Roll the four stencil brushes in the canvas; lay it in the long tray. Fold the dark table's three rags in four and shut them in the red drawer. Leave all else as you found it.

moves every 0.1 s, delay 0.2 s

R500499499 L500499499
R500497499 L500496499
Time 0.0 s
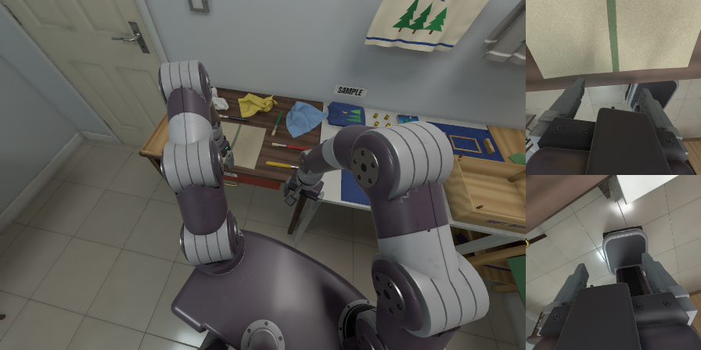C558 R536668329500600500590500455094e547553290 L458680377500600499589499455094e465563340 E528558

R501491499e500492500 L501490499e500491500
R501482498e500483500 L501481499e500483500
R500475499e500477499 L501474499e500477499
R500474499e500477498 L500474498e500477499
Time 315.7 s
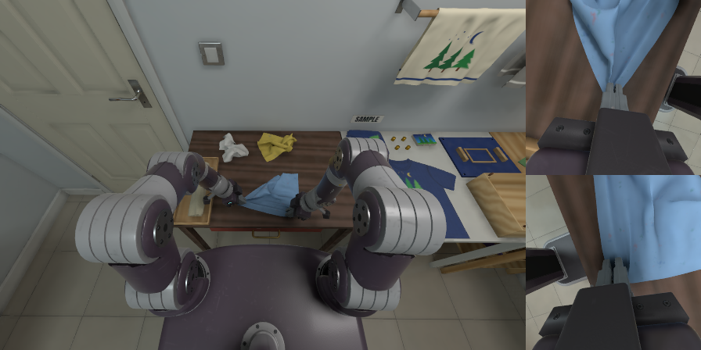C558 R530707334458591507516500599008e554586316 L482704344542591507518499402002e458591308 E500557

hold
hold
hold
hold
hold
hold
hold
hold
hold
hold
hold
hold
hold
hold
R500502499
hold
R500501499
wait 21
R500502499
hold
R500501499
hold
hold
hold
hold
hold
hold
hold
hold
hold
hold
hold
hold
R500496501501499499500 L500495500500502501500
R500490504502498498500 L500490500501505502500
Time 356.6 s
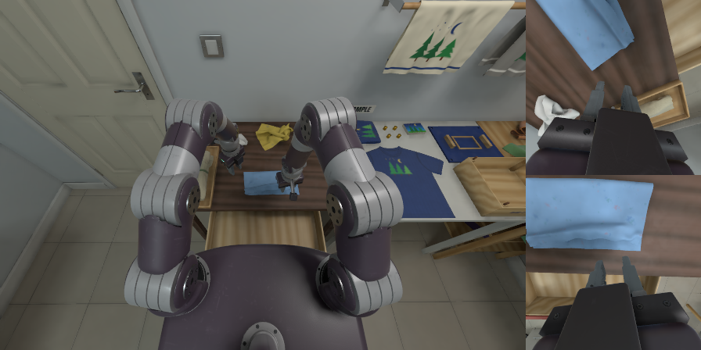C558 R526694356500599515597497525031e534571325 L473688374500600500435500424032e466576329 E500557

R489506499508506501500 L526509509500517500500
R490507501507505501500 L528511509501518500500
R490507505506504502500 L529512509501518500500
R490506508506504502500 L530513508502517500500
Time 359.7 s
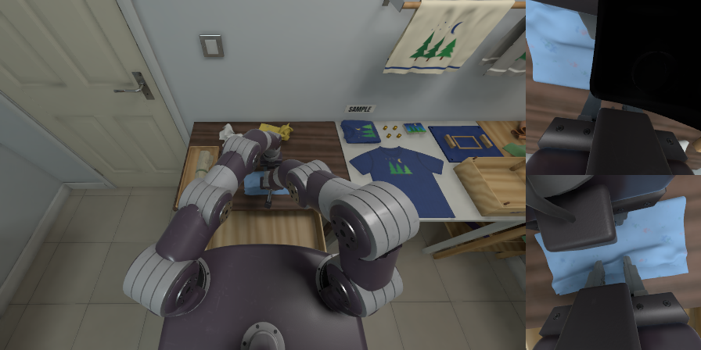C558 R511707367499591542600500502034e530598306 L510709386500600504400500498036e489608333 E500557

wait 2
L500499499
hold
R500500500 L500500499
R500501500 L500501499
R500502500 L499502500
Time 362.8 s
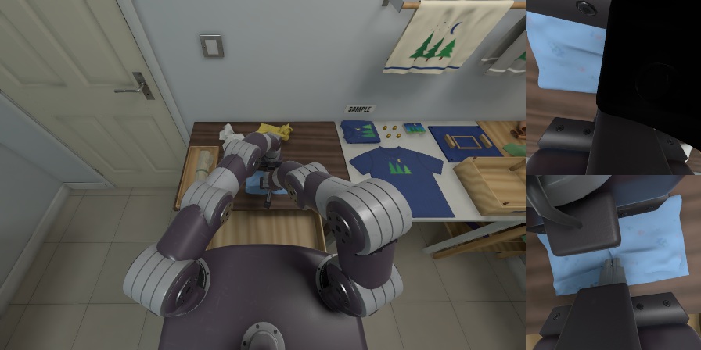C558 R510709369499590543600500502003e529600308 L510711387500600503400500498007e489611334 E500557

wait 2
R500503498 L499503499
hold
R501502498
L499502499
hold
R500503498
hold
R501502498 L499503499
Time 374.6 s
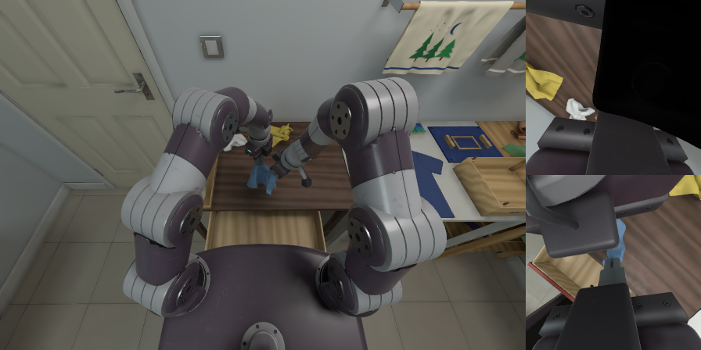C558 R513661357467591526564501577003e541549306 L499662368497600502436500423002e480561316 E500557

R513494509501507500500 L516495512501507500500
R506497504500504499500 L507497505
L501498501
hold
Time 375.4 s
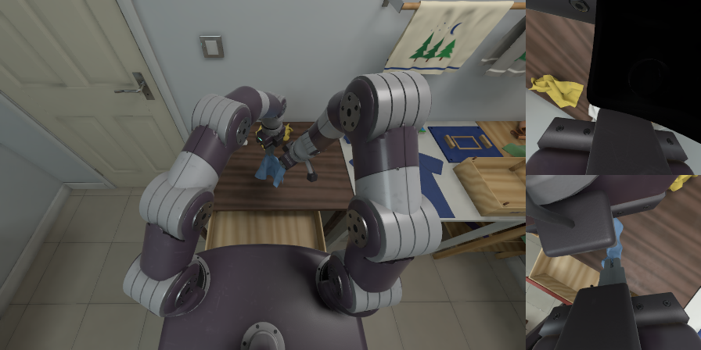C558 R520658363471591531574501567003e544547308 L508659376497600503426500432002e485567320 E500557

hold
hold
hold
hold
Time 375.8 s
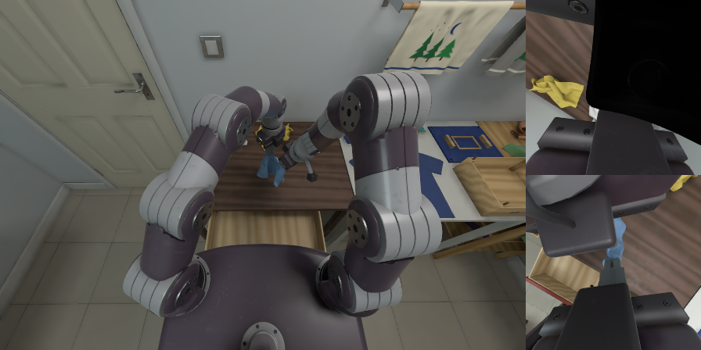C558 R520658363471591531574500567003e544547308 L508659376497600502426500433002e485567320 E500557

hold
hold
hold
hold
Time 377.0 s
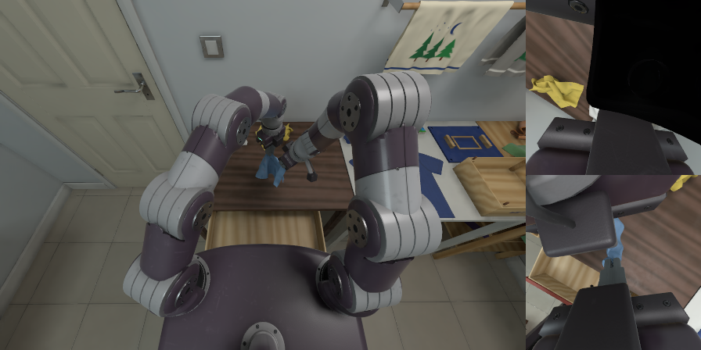C558 R520658363471591531574500567003e544547308 L508659376497600502426500433002e485567320 E500557

hold
L499498499500500499510
L499498499500500499517
L498498499
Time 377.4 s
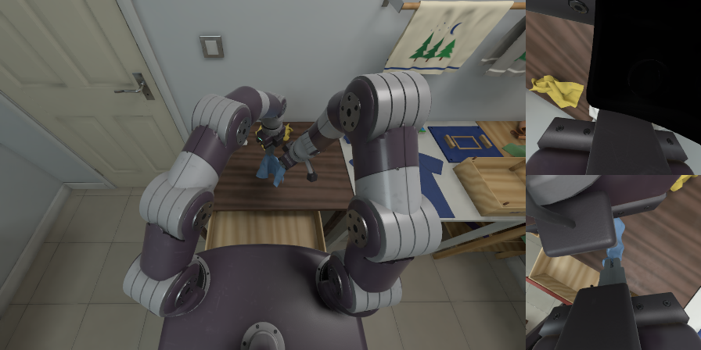C558 R520658363471591531574500567003e544547308 L508659376497600502426500433002e485567320 E500557

L497497498500499500512
L494496498501497500500
L490497497501495499500
L483497496501491497500
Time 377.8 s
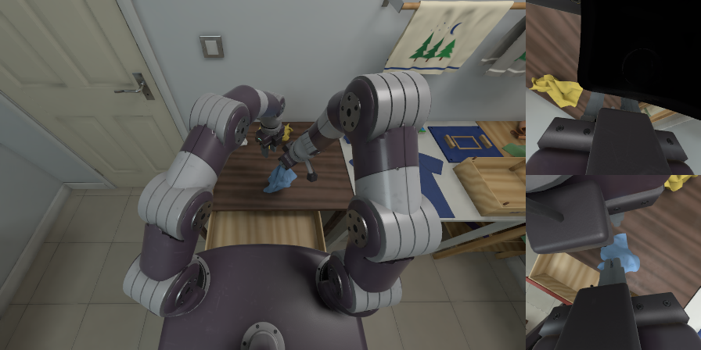C558 R520658363471591531574500567003e544547308 L507659376498600502426500433031e484566320 E500557

L478497494501487496500
L475497493502485495500
L473498493502484495500
L472498493502483495500
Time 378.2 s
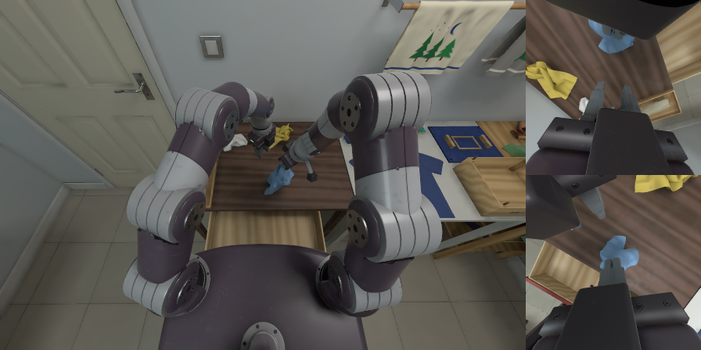C558 R520658363471591531574501567003e544547308 L501658375501600504435504424031e480562318 E500557

L472498493502483495500
L473497493502484495500
L473498493501484495500
L473501493500484495500
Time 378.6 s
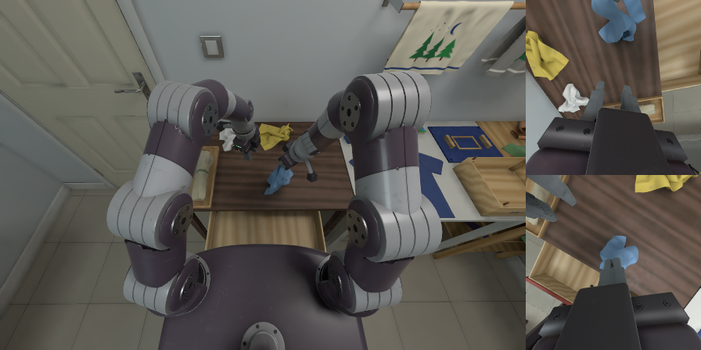C558 R520658363471591531574501567003e544547308 L489657372508599510459512410031e472556314 E500557

L474505492499484495500
R500499499 L476509491498484495500
L477512490497484494500
L478514489496484494500
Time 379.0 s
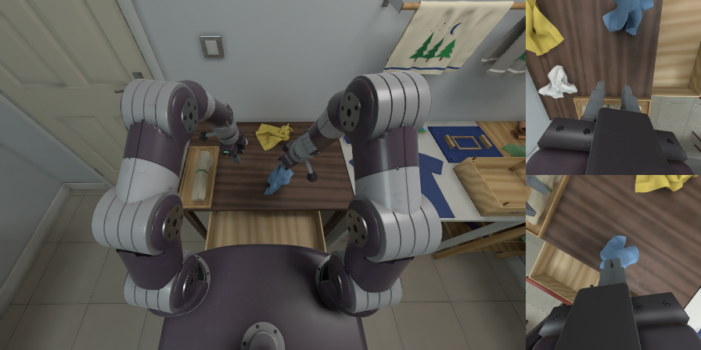C558 R520658363471591531574501567003e544547308 L478659368513598512482514403031e465554312 E500557

L479515489495485494500
L480515489496486494500
L481514490496487494500
L485510492497489496500
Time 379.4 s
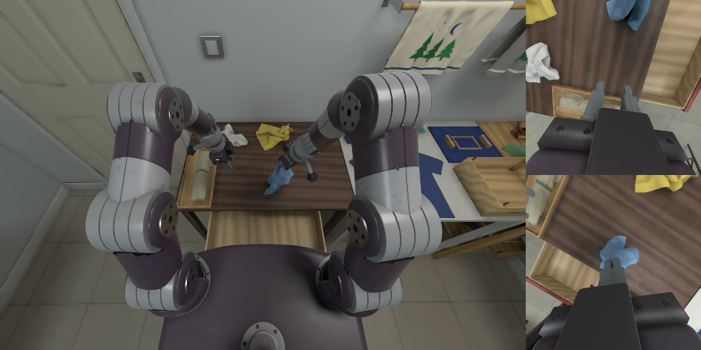C558 R520658363471591531574500567003e544547308 L470664365519598510503510401031e459555313 E500557

L490506494498492497500
L495503497
hold
L500499499
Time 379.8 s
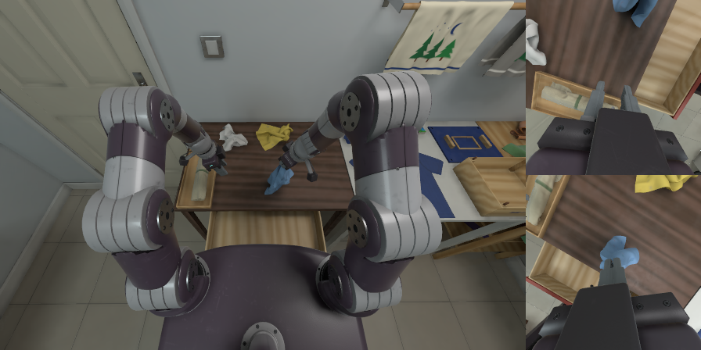C558 R520658363471591531574500567003e544547308 L464669361525596510520505402031e454558313 E500557

hold
hold
R501499499502502501500
R502498501503505502500
R504498502505508503500
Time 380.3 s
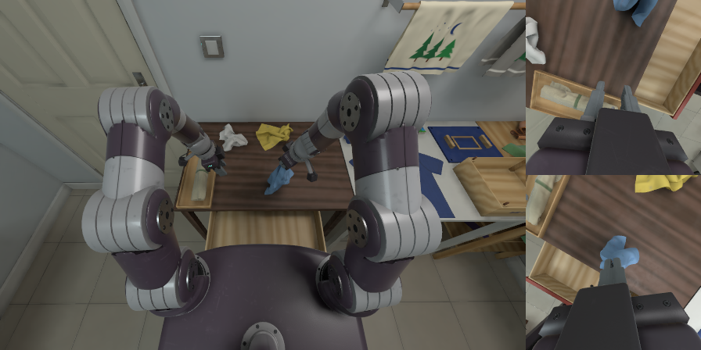C558 R520658363471591531574500567003e544547308 L463669361524596510520505402031e453558314 E500557

R505498503507510503500
R505498503509512504500
R505497503510513504500
R506497503510513505500
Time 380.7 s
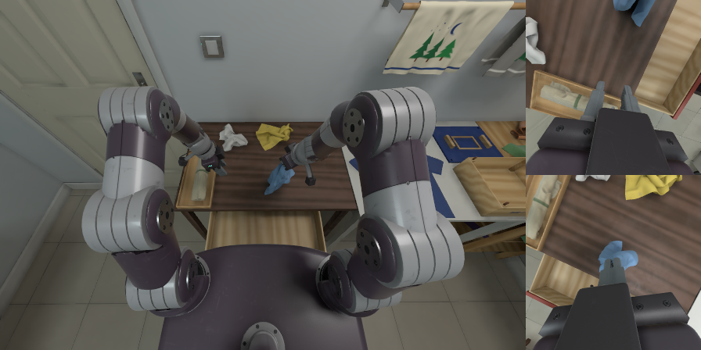C558 R522658364472587540581499559003e545549303 L464669361524596510520505402031e453558313 E500557

R505498502509513505500e503520473 Le500500501
R504499502507512505500e501510487
R504499503507510504500e499503497
R506500505507510503500e499503502
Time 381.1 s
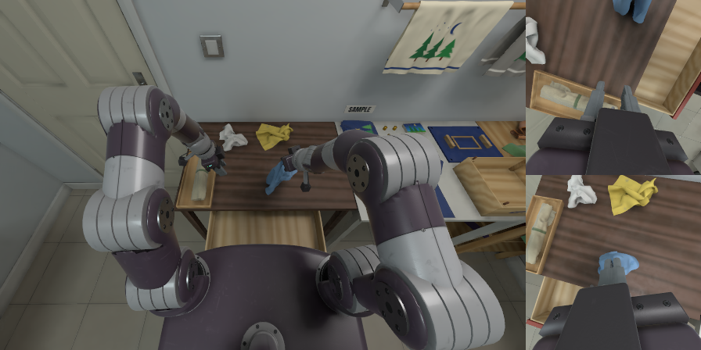C558 R524656367475577559591499541003e547557291 L463669362524596510520505402031e453557314 E500557

R508503507506510503500e498506505
R509507511505509502500e498508513
R510512517503507501500e497510523
R510518521501505501500e498513529
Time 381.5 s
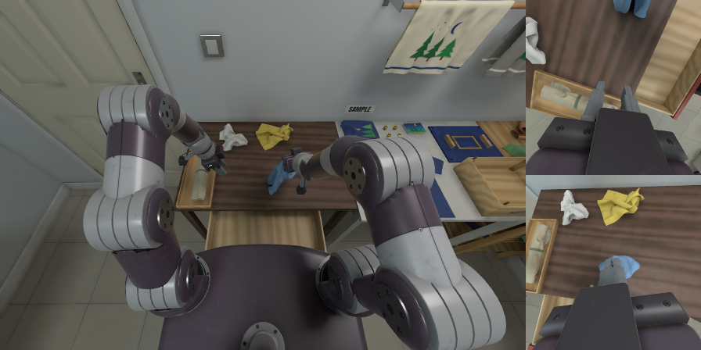C558 R526657370481571568596500527003e546559290 L464669362524596510520505402031e453557314 E500557

R510521522500504500500e499517529
R510521523500504500500
R510520522500504500500
R510520522500503500500
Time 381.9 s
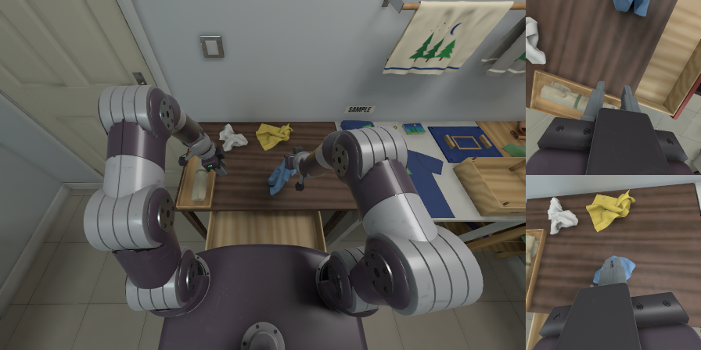C558 R530665378485570570598500521003e545565301 L464669362524596510520505402031e453558314 E500557

R511521523500503500500
R511522524499503500500
R510521523499503500500
R510521522499503500500
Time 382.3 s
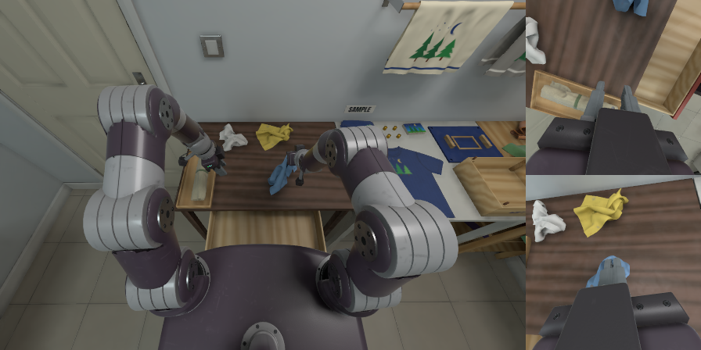C558 R533674388488570570599500516003e546574311 L464669361524596510520505402031e453557314 E500557

R510521522500503500500
R509522522499503499500
R509523522498503499500
R509523522498502500500
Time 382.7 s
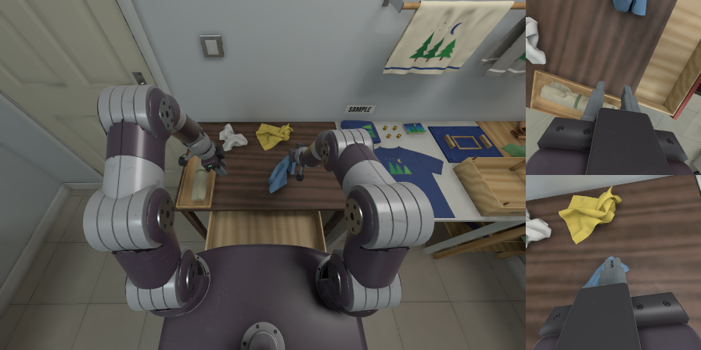C558 R538684399491572569599500512003e547584319 L464669361524596510520505402031e453557314 E500557

R509523521499502500500
R509522521499502500500
R509522521498502500500
R509520522498502500500
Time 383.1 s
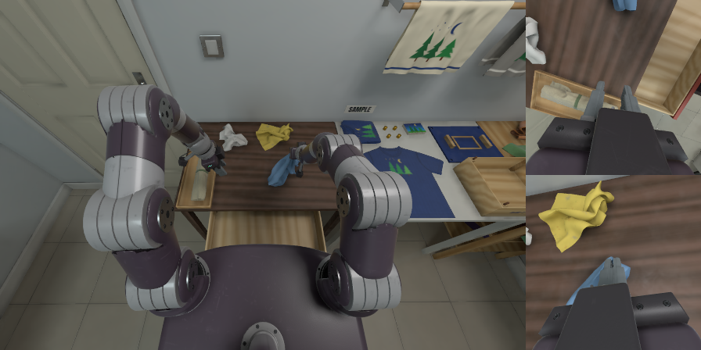C558 R541694408494574567600500509003e548595326 L464669361524596510520505402031e453557314 E500557

R508516523499502500500
R507513523499502500500
R506511522498501500500e502520517 Le500501502
R506508519498501500500e502512519 Le500501503
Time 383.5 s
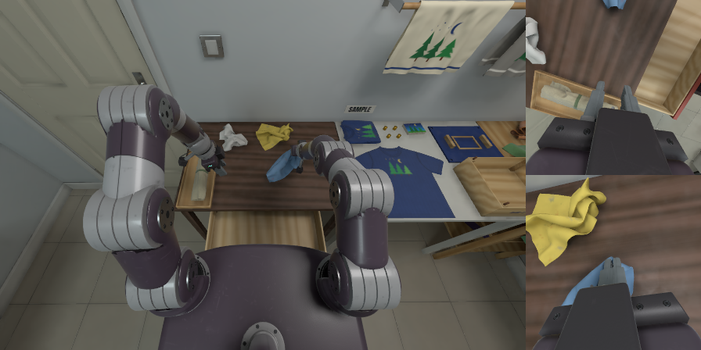C558 R543703418496575566600500506003e549607332 L464669361524596510520505402031e453557314 E500557

R505505514e502507516
R504502508e502504510 Le500502501
R503501502500500500500
hold
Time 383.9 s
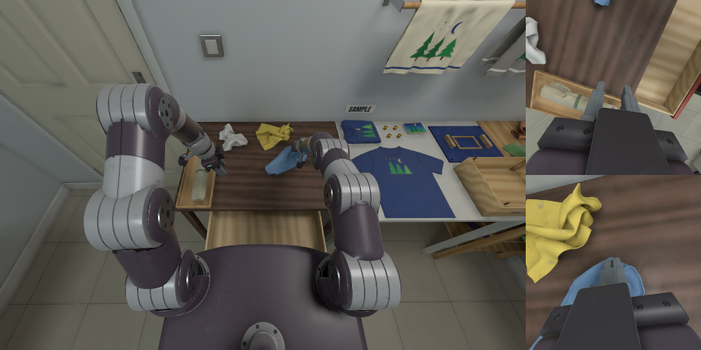C558 R545706426497577564600500505003e549612338 L464668361524597510520505402031e453556313 E500557

hold
hold
hold
hold
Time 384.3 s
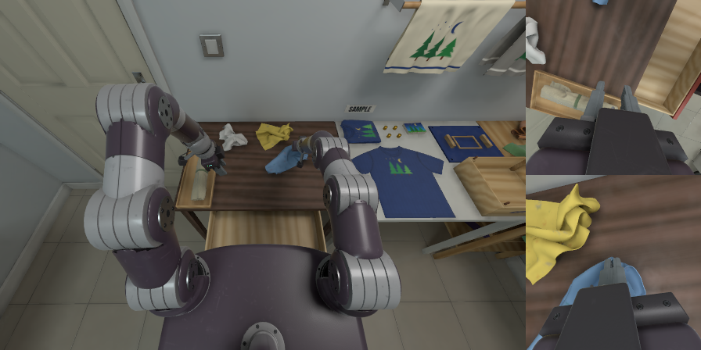C558 R545706426497577564600500505003e549612340 L464668361524596510520505402031e453557314 E500557

R500498499500500500505
hold
R500497499500500500522
R500496499
R500492497499500500505
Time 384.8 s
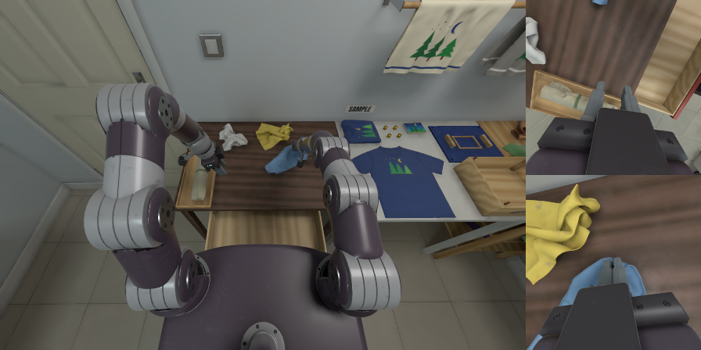C558 R545706426497577564600500505020e550612340 L464668361524596510520505402031e453557314 E500557

R500487495498500500500
R500482493497500500500e500476505 Le500501500
R501481490496500500500e500471507 Le500501499
R502482487495501500500
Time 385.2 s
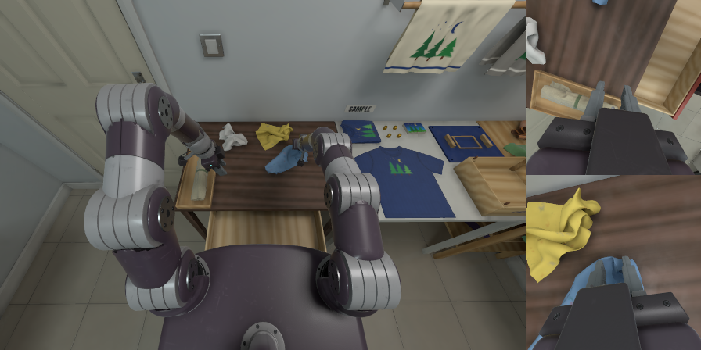C558 R546702425497578562600500505031e550608340 L464668361524596510520505402031e453557313 E500557

R503485486494501500500
R503489487493501500500
R501491489493500501500
R501490489493500501500
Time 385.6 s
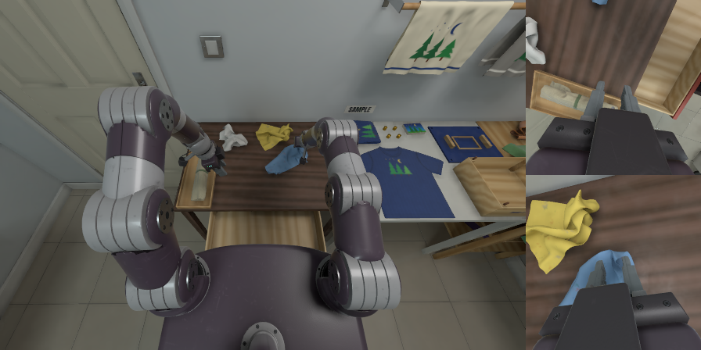C558 R547697422498582558600500504031e550598341 L464669361524597510520505402031e453558313 E500557

R503490489494500500500
R505489485492501500500
R506485480489501500500
R506483478488501500500
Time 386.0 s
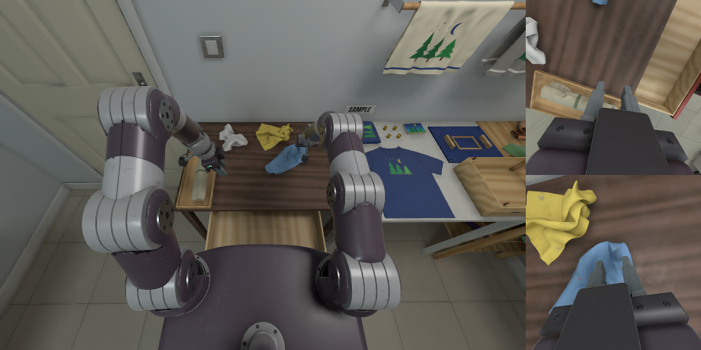C558 R548693417498587549600500503031e551592340 L464669361524596510520505402031e453558313 E500557

R506486482490501500500
R504491488493501500500
R502495494
hold
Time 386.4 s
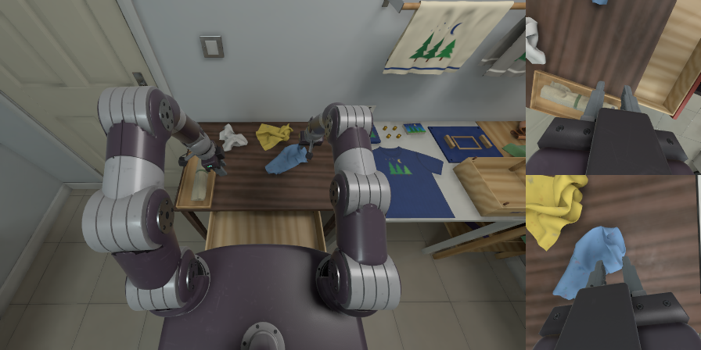C558 R550687410499593537600500502031e552585338 L464669361524596510520505402031e453558313 E500557

hold
L505502501500498499500
L512505503500496499500
L521509506499493498500
L528513509499491497500
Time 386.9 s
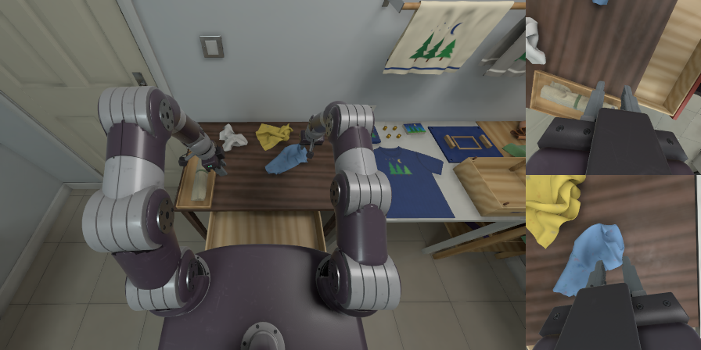C558 R551686409499594534600500501031e552584338 L464669362525596510521505402031e453558314 E500557

L532516512500489496500
L535517512500488496500
L536517513500487496500
L536516513501488496500
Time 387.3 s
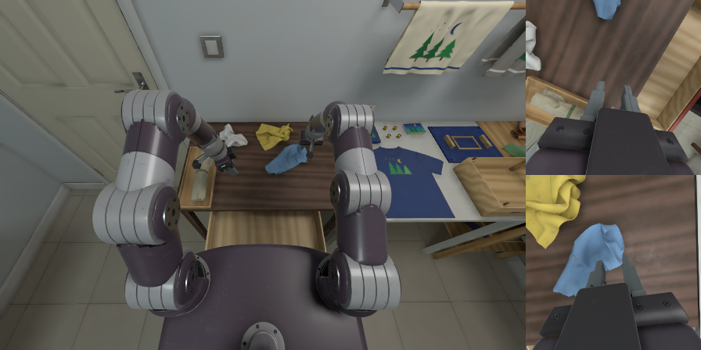C558 R551686409499594534600500501031e552584338 L473674365526596511531503405031e459563318 E500557

L534517513501490496500
L531517513501491496500
L528516514502493496500
L525516514502495496500
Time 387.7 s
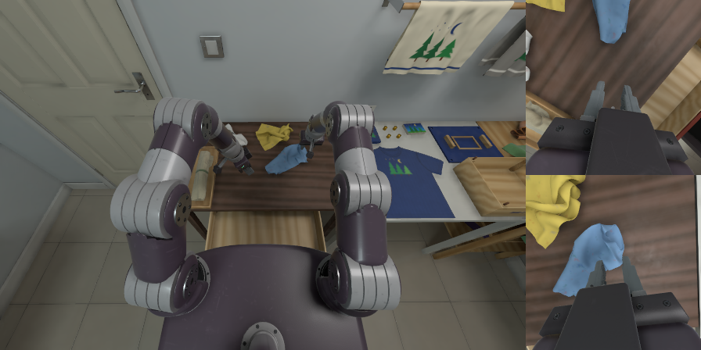C558 R551686408499594534600500501031e552584338 L489683372529594516548501412031e467571323 E500557

L524516514502496496500
L522516514503496497500
L521515514503497497500
L519514512502497497500
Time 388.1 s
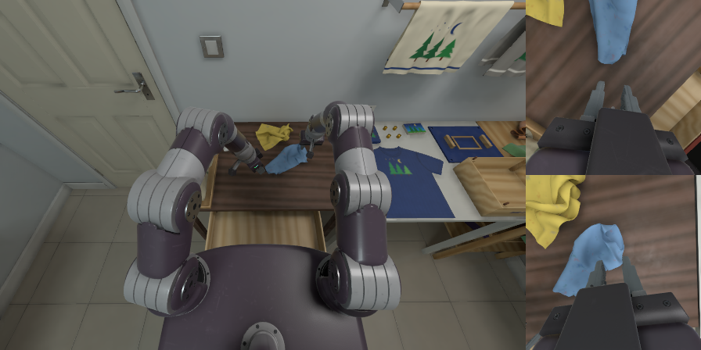C558 R551686408499594534600500501031e552584338 L500690378532593520555499417031e472580326 E500557

L515510509502498497500
L510506507
hold
hold
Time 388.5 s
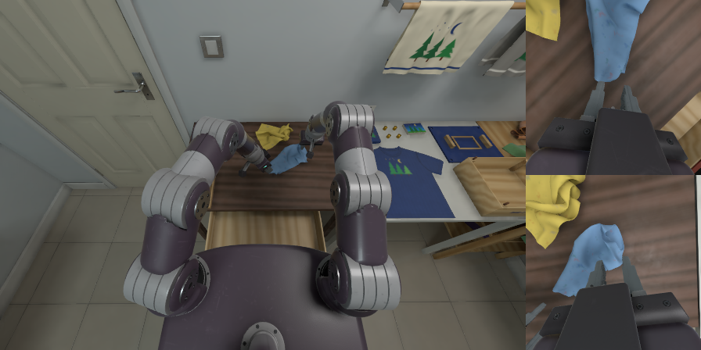C558 R551686408499594534600500501031e552584338 L507696383534591524559499419031e477588329 E500557

hold
hold
L500499499
hold
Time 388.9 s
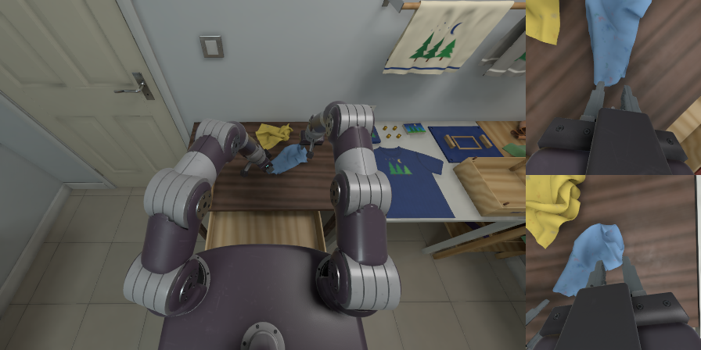C558 R551686408499594534600500501031e552584338 L509697384534591525559500419031e477589329 E500557

L501501500500502500500
L502504502500505500497
L504507505500509500500
L505510506500513500500
L506512507501515500500
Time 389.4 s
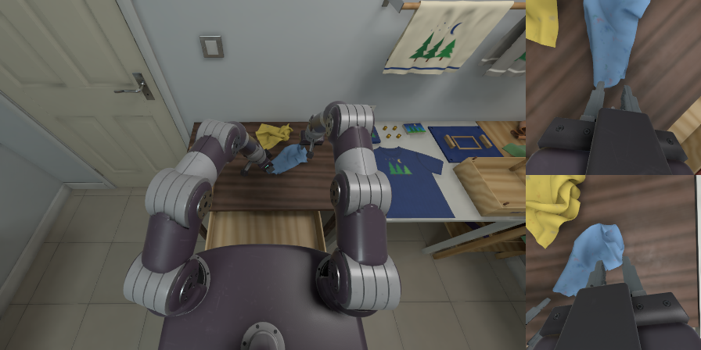C558 R551686408499594534600500501031e552584338 L509698385535591524556500417028e477591330 E500557

L506513507501515500500
L505513505500514500500
L503512504500512500497
L502511503501507499500
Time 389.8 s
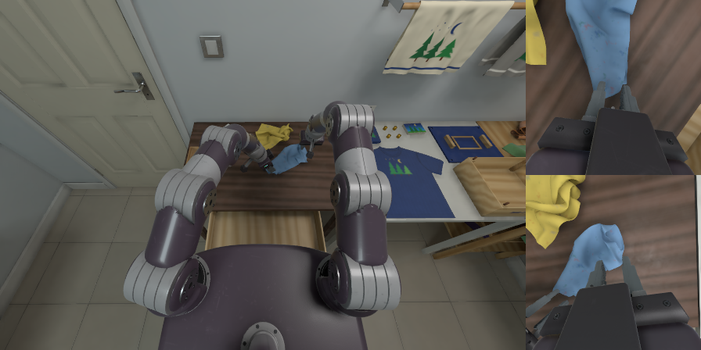C558 R551686408499594534600500501031e552583338 L512702388538591517541500409028e477599333 E500557

L501510501501503499500
L501508500
L500505500
L500502499
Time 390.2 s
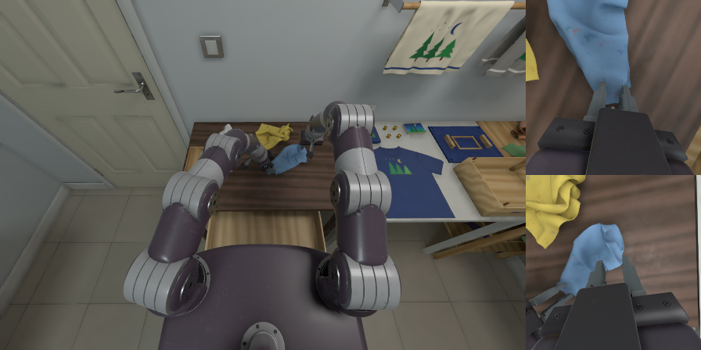C558 R551686408499594534600500501031e552583338 L513708390541591511527500404025e477608334 E500557

L500501498500500500500
hold
hold
L499501499
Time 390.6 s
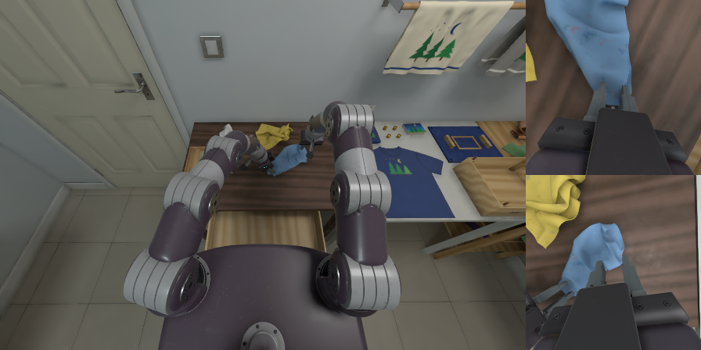C558 R551686408499594534600500501031e552584338 L513709390541590512527500404025e477609335 E500557

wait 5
L500502498500500500494
L500501498
hold
hold
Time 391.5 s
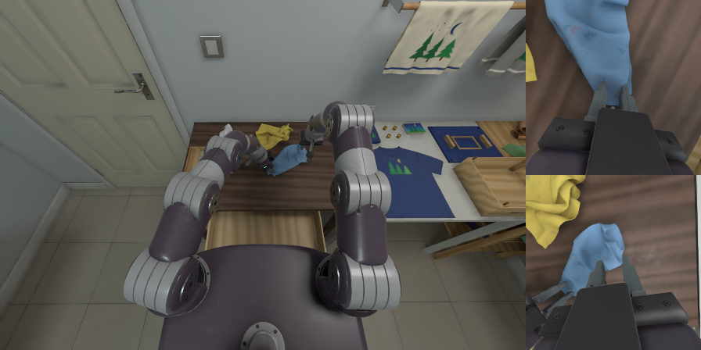C558 R551686409499594534600500501031e552584338 L513709390541590511527500404024e477609335 E500557

L500502498499500500495
hold
L500501497
hold
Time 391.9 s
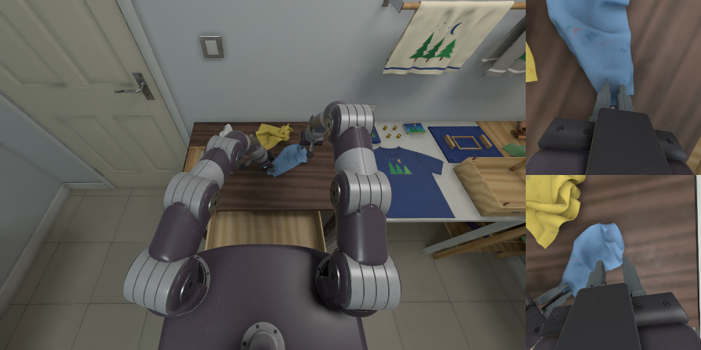C558 R551686408499594534600500501031e552584338 L513709391541591512527500404014e477609335 E500557

L500502498500500500495
hold
hold
hold
